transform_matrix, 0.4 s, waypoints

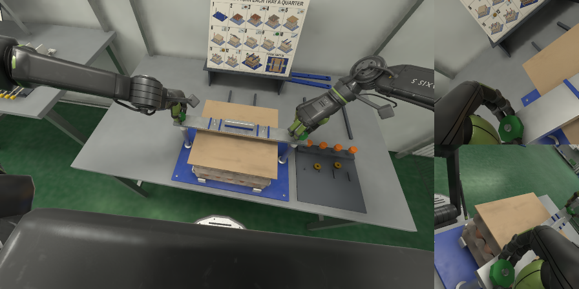R 435 -241 944, -1 -1 -100, -40 92 -1, 30, tips 14 23 124, 24 69 125, 6 68 125, -10 43 56, -22 42 51. L 468 177 945, -1 1 -100, -100 5 1, 31, tips 17 -25 124, 24 -70 125, 6 -70 125, -10 -43 56, -22 -42 51. Base. Camera 93 7 1412, 50 5 -86, 10 -99 0
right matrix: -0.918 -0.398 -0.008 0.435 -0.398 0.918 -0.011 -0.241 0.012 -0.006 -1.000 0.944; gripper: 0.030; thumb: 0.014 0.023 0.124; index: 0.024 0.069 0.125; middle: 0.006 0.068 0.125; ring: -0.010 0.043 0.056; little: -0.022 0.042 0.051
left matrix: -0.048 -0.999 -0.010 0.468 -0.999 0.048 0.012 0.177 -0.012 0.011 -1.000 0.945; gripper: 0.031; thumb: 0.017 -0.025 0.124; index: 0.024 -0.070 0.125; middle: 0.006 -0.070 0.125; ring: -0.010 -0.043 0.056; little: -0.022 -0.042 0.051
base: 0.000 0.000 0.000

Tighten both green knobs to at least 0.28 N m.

right matrix: -0.978 0.207 -0.007 0.433 0.207 0.978 -0.001 -0.241 0.006 -0.002 -1.000 0.945; gripper: 0.016; thumb: 0.020 0.044 0.118; index: 0.022 0.058 0.122; middle: 0.006 0.061 0.122; little: -0.021 0.042 0.051
left matrix: -0.609 -0.793 -0.011 0.467 -0.793 0.610 -0.001 0.178 0.008 0.008 -1.000 0.946; gripper: 0.015; thumb: 0.014 -0.041 0.120; index: 0.022 -0.060 0.123; middle: 0.006 -0.061 0.123; ring: -0.010 -0.042 0.056; little: -0.022 -0.041 0.051
